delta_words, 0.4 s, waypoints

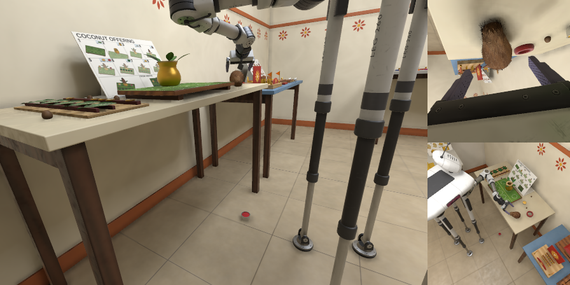R 133 -8 1165, -5 56 82, -100 0 -7, 110. Base. Camera 866, -2 33 94, 100 5 0

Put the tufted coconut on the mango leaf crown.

R right 1 down 50 away 72 cw 5 B500500500
